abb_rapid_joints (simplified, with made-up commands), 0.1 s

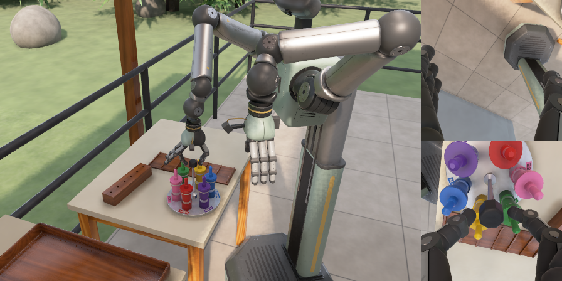R joints 122 -8 -131 102 -41 21 -155, 454 49 191, 2 -2 -100, 99 -12 2, 39, tips 0 -29 145, 23 103 129, 0 27 147, -23 100 131. L joints 15 137 -6 125 -70 43 -146, 336 449 437, 0 0 -100, 0 -100 0, 126, tips 0 76 145, 23 -74 147, 0 -74 147, -23 -74 147. Torso joints 790. Base. Camera 605 1230 974, -16 -85 -50, -98 18 1
T_ROB_R: MoveAbsJ [121.5,-8.4,-131.4,102.2,-40.8,20.9,-154.9], v10, fine, tool0;
T_ROB_R: g_MoveTo 38.8;
T_ROB_R: Set_thumb [0.0,-29.0,145.1];
T_ROB_R: Set_index [23.0,102.6,128.9];
T_ROB_R: Set_middle [0.0,27.4,146.6];
T_ROB_R: Set_ring [-23.0,100.1,131.4];
T_ROB_L: MoveAbsJ [15.0,137.0,-5.9,124.9,-69.9,43.4,-146.0], v10, fine, tool0;
T_ROB_L: g_MoveTo 126.1;
T_ROB_L: Set_thumb [0.0,75.7,144.9];
T_ROB_L: Set_index [23.0,-74.1,146.5];
T_ROB_L: Set_middle [0.0,-74.1,146.5];
T_ROB_L: Set_ring [-23.0,-74.1,146.5];
Set_torso [790.4];
Set_base [0.0,0.0,0.0];

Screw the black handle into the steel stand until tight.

T_ROB_R: MoveAbsJ [121.5,-8.3,-131.3,102.2,-40.8,20.9,-154.7], v10, fine, tool0;
T_ROB_R: g_MoveTo 33.3;
T_ROB_R: Set_thumb [0.0,-25.0,145.1];
T_ROB_R: Set_index [23.0,102.2,129.0];
T_ROB_R: Set_middle [0.0,23.9,146.6];
T_ROB_R: Set_ring [-23.0,102.1,129.4];
T_ROB_L: MoveAbsJ [15.0,137.0,-5.9,125.0,-69.9,43.4,-146.0], v10, fine, tool0;
Set_base [0.1,0.0,0.0];
